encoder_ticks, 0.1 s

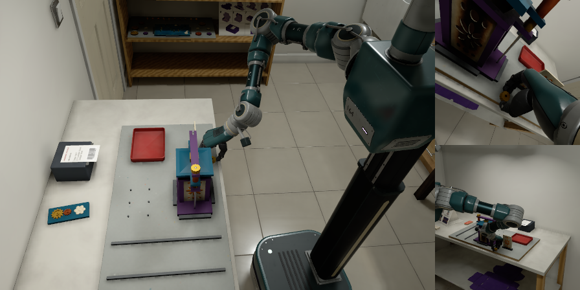R joints 59 66 -108 121 7 -57 98, 416 -224 33, 1 -1 -100, 99 -10 1, 26, tips 15 26 124, 23 67 126, 6 68 126, -10 43 56, -22 42 51. Torso joints 786. Base. Camera 609 552 916, -18 -68 -71, -98 20 6
2722,2797,817,3420,2123,1396,3160,26,15,26,124,23,67,126,6,68,126,-10,43,56,-22,42,51,786,0,0,2048

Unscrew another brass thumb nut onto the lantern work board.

2731,2805,821,3434,2136,1390,3149,31,15,25,124,23,72,126,6,71,126,-10,41,60,-22,40,55,786,0,0,2048
